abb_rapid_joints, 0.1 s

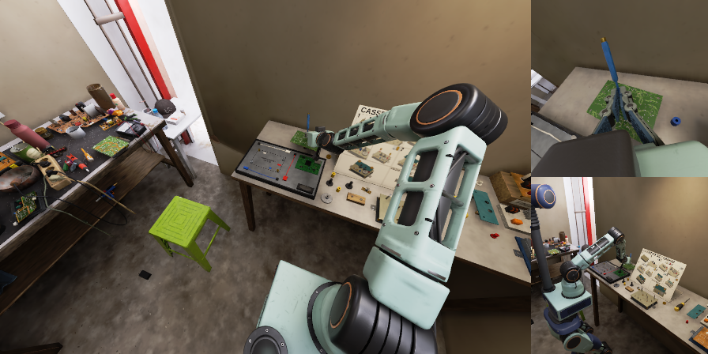R joints 11 58 31 97 -6 -22 -27, 737 222 865, 74 41 -54, 48 -88 -1, 3. Torso joints 335. Base. Camera -12 162 1463, 56 22 -80, 37 -93 0
MoveAbsJ [10.7,57.9,31.1,97.1,-6.4,-22.4,-27.0], vmax, fine, tool0;
g_MoveTo 3.5;
Set_torso [335.3];
Set_base [0.0,0.0,0.0];

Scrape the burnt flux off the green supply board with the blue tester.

MoveAbsJ [12.2,56.2,31.4,101.1,-6.9,-23.4,-26.7], vmax, fine, tool0;
g_MoveTo 0.0;
